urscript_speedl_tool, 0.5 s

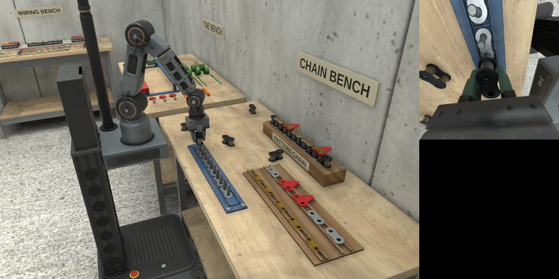R -77 697 1312, 0 100 0, -95 0 -32, 33. Base. Camera 770, -2 47 88, 100 4 0

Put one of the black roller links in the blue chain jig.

speedl(in_tool([0.000, 0.000, 0.062, 0.00, 0.00, 0.00]), a=5)
rq_move(195)
set_base([0.000, 0.000, 0.000])
